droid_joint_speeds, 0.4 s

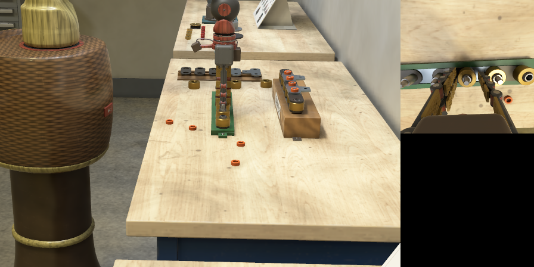R joints -10 21 38 98 1 23 -3, 525 91 46, 0 1 -100, 21 -98 -1, 48. Torso joints 328. Base. Camera 891 -1743 623, -22 92 -34, 97 23 1

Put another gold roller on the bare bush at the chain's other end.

[0.00, -0.07, -0.03, 0.04, 0.00, 0.06, 0.01, 0.63, 0.000, 0.000, 0.000, 0.000]
